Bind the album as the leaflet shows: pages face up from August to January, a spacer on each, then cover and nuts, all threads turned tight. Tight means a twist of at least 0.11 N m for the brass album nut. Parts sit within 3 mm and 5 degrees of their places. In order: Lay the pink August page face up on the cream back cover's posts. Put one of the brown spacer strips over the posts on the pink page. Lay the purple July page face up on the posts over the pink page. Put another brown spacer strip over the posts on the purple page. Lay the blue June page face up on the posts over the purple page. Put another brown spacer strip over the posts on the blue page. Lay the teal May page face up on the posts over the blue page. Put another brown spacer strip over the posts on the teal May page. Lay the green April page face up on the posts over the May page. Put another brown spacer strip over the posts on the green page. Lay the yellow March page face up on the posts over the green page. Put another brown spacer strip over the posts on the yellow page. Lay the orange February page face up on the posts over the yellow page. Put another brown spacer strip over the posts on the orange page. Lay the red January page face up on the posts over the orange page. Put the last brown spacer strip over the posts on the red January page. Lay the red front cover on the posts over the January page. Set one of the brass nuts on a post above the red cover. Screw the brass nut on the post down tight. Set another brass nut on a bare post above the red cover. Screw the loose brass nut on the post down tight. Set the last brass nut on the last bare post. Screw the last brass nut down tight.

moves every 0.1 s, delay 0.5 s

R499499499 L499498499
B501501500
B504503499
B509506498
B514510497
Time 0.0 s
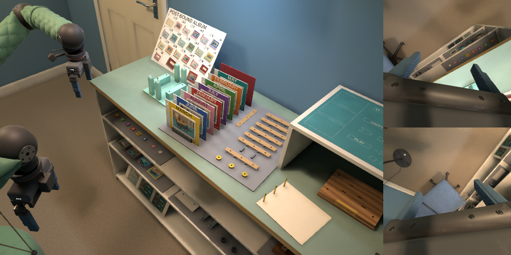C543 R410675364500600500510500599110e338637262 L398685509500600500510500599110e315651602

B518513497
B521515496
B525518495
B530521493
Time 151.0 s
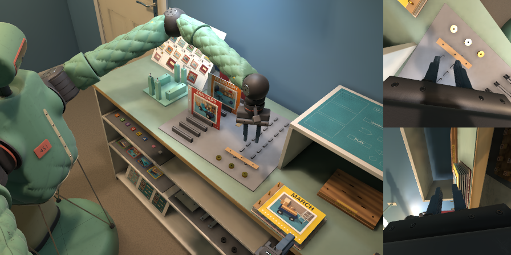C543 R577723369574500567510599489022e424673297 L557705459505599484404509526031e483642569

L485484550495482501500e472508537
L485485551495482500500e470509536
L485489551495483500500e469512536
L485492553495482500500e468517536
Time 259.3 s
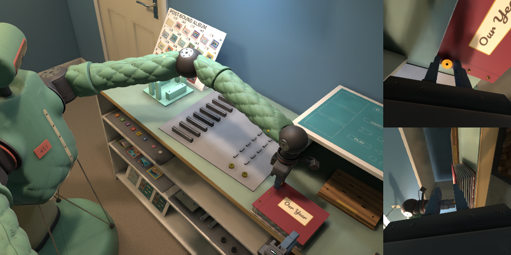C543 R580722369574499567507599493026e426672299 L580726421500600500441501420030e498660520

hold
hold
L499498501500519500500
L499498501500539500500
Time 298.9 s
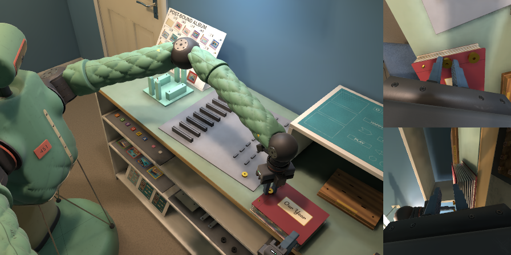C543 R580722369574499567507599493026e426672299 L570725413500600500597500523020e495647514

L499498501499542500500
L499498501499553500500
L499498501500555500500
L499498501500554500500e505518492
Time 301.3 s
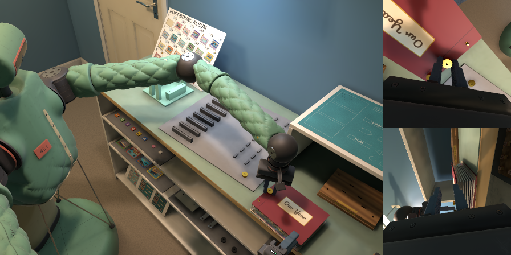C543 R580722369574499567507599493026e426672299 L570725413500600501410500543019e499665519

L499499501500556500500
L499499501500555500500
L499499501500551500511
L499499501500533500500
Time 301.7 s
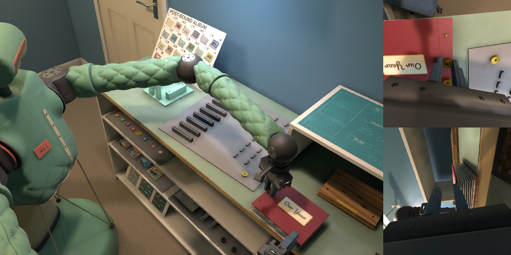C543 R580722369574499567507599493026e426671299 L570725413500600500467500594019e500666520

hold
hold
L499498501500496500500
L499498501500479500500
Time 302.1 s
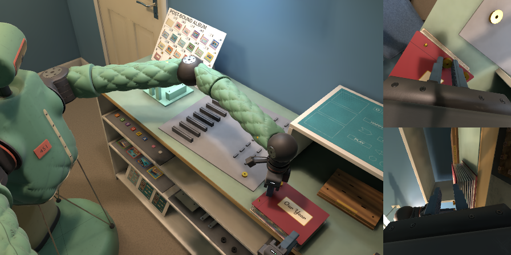C543 R580722369575499567507599493026e426672299 L570725413500600500545500589019e500669520

L499498501500459500500e500501489
L499498501500448500500
L499498501500447500500
L499498501500448500500
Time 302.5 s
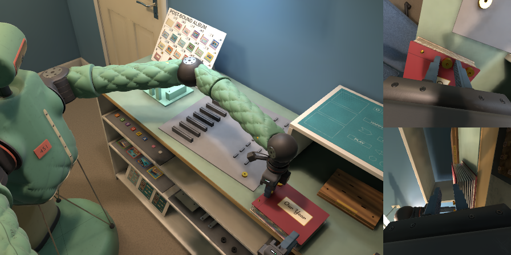C543 R580722369575499567507599493026e426672299 L570726413500600500561500579030e500670520

L499498502500447500500
L499499502500447499500e500499490
L499499502500447499500
L499497501500446500500
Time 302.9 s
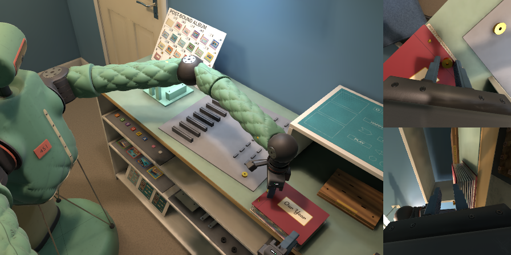C543 R580722369574499567507599493026e426671299 L570725413500600500508500600030e500669520

L499498501500446500500
L499498501500447500500
L499498501500448500500e500500488
L499499501500446499500
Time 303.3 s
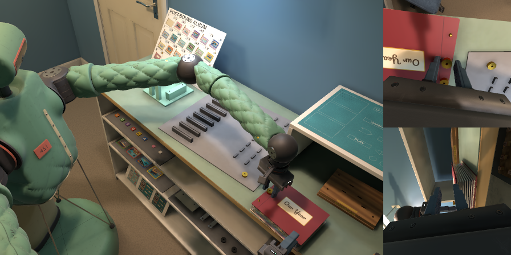C543 R580722369574499567507599493026e426671299 L570726413500600501437499578030e500667520

L499498501500450499500
L499498501500468500500
hold
hold
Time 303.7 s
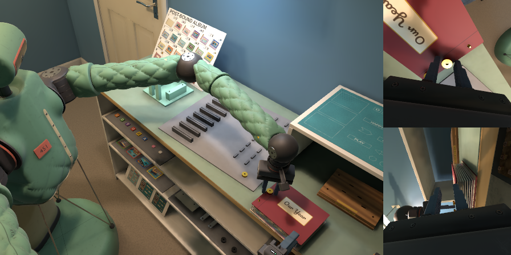C543 R580722369574499567507599493026e426671299 L570725413499600501401499512030e499665519

L499498501500500500470
hold
hold
hold
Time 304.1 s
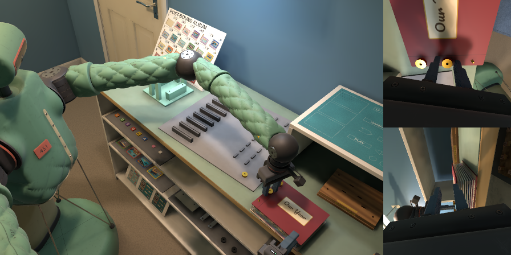C543 R580722369575499567507599493026e426671299 L570725413499600501410500456030e499662519

hold
hold
L498498501499516500500
L498498501499531500500
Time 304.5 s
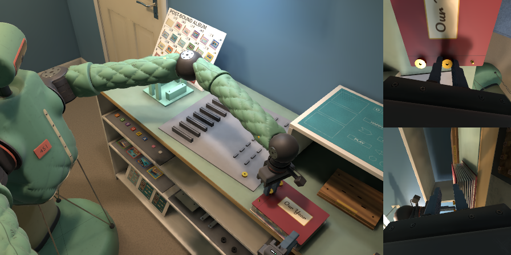C543 R580722369574499567507599493026e426671299 L570726413499600501410500456021e499662518

L499498501500538500500
L499498501500537500500
L499498501499528500500
L499498501499520500500
L499498502500515500500
L499498501500514500500
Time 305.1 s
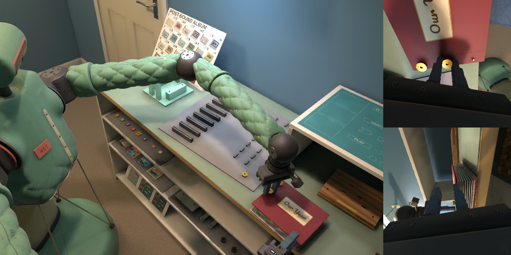C543 R580722369574499567507599493026e426671299 L570726413499600500403500476020e499663519

L499498501500514500500
L499498501500515500500e501506489
L499498501500515500500
L499498501500514500500
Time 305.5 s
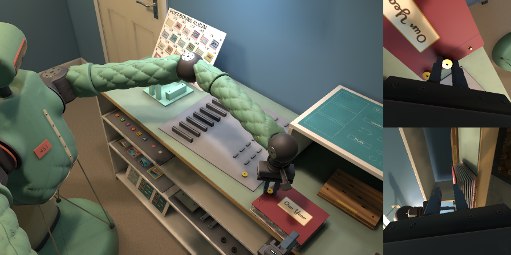C543 R580722369575499567507599493026e426671299 L570726413500600500402500518020e499665519

L499498501500514500500
L499498501500514501500
L499498501500514501500
L499498501500514500500
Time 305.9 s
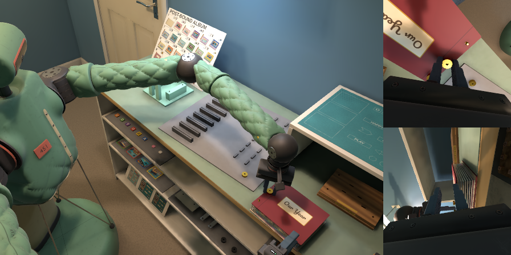C543 R580722369574499567507599493026e426671299 L570726413500600501408500538020e499665519

L499498501499514500500
L499498501499514500500
L499498501500514500500
L499498501500515500500
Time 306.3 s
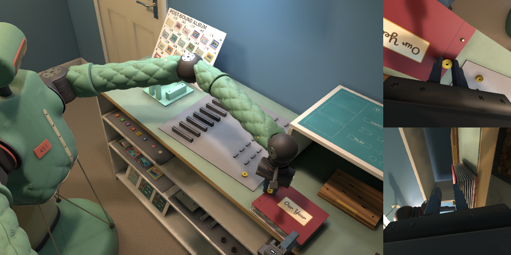C543 R580722369574499567507599493026e426671299 L570726413500600501417499556020e500665519

L499498501500515500500
L499498501500514500500
L499498501500514500500
L499498501500514500500
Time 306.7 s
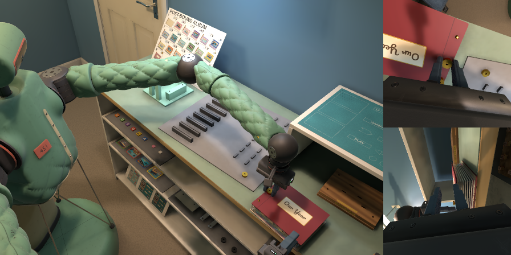C543 R580722369575499567507599493026e426671299 L570726413500600500431500572020e500666520

L499498501500515500500
L499498501500515500500
L499498501500514500500
L499498501499514500500
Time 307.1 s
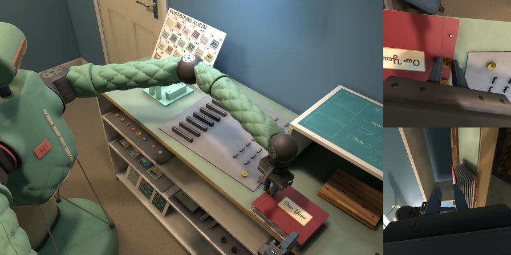C543 R580722369575499567507599493026e426671299 L570726413500600501447499585020e500667520

L499498501499514500500
L499498502500514500500
L499498501500514500500
L499498501500515500500
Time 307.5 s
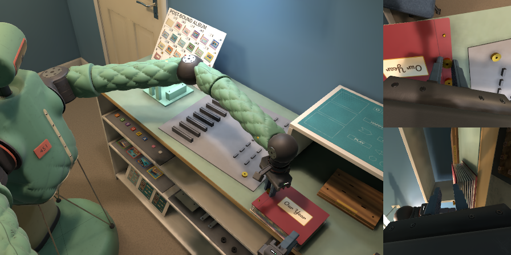C543 R580722369574499567507599493026e426671299 L570726413500600501466499594020e500668520

L499498501500511500500
L499498501500507500500
L499498501500505500500
L499498501500505500500e501505488
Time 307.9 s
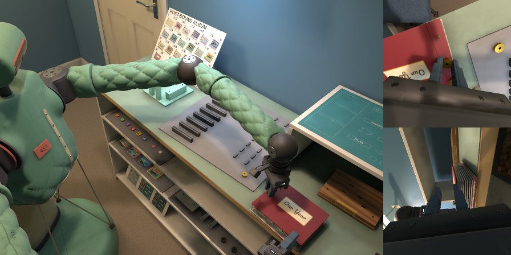C543 R580722369575499567507599493026e426671299 L570726413500600500486500599019e500669520

L499498501500506500500e501505488
L499498501500506500500
L499498501500505500500
L499498501500505500500
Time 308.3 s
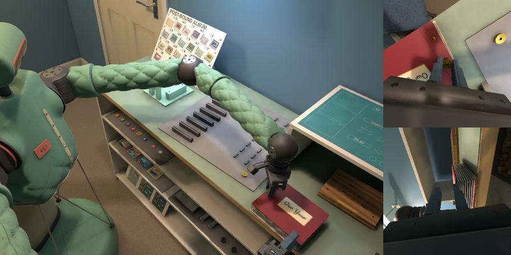C543 R580722369574499567507599493026e426671299 L570726413500600500501500600019e500669520

L499498501500506500500
L499498501500506500500
L499498501500499500500
hold
